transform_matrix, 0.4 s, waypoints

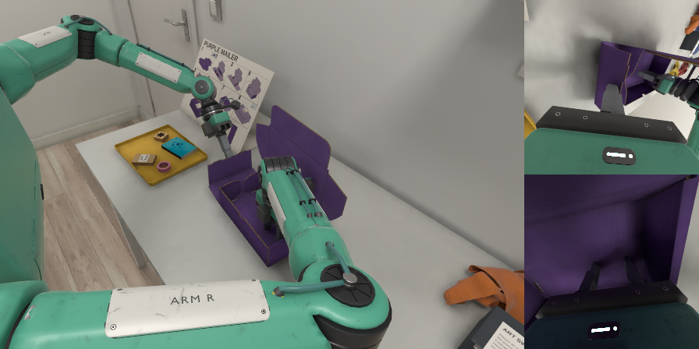R 576 -30 15, 0 0 -100, 8 -100 0, 46. L 569 236 91, 6 -67 -74, 7 -74 67, 0. Base. Camera 294 -460 660, 37 66 -65, 88 -47 2
right matrix: 0.996 0.084 0.000 0.576 0.084 -0.996 0.000 -0.030 0.000 0.000 -1.000 0.015; gripper: 0.046
left matrix: 0.995 0.074 0.064 0.569 0.098 -0.740 -0.665 0.236 -0.002 0.668 -0.744 0.091; gripper: 0.000
base: 0.000 0.000 0.000

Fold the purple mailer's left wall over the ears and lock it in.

right matrix: 0.996 0.085 -0.009 0.575 0.085 -0.996 0.008 -0.030 -0.009 -0.008 -1.000 0.003
left matrix: 0.995 0.076 0.062 0.570 0.098 -0.739 -0.666 0.234 -0.005 0.669 -0.743 0.091
base: 0.000 0.001 0.000
